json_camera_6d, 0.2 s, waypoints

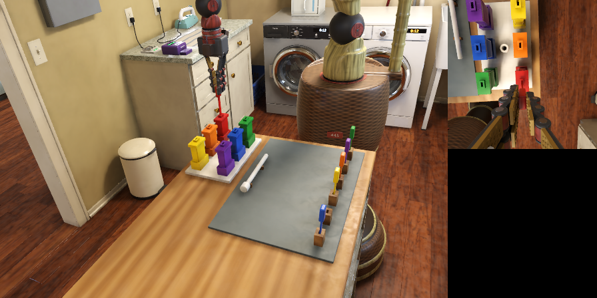R -22 -217 1266, 9 85 52, -89 -17 43, 11. Base. Camera 708, -10 -84 -53
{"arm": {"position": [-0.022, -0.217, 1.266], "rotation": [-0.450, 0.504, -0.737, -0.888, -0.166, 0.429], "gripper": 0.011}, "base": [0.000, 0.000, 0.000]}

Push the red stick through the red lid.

{"arm": {"position": [-0.017, -0.190, 1.282], "rotation": [-0.450, 0.505, -0.736, -0.888, -0.166, 0.429], "gripper": 0.000}, "base": [0.000, 0.000, 0.000]}
